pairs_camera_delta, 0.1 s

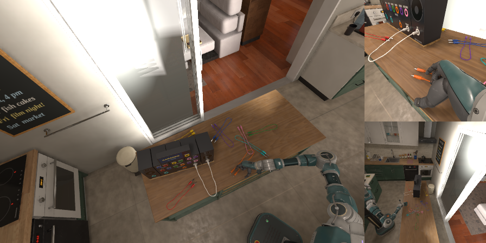R 451 391 1270, -28 79 55, -69 -56 46, 49, tips 15 3 124, 15 90 125, 6 43 74, -10 40 66, -21 39 60. Base. Camera 2213, -14 -52 -84

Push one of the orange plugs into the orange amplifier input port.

position x=+3 y=+5 z=+5 rotation rx=-0.1 ry=+0.0 rz=+0.0 grip=+1 thumb thumb_x=+1 thumb_y=+0 thumb_z=+0 index index_x=+0 index_y=-1 index_z=+0 middle middle_x=+0 middle_y=+0 middle_z=+0 ring ring_x=+0 ring_y=+0 ring_z=+0 little little_x=+0 little_y=+0 little_z=+0 | base forward=+0 left=+0 turn_left=+0.0
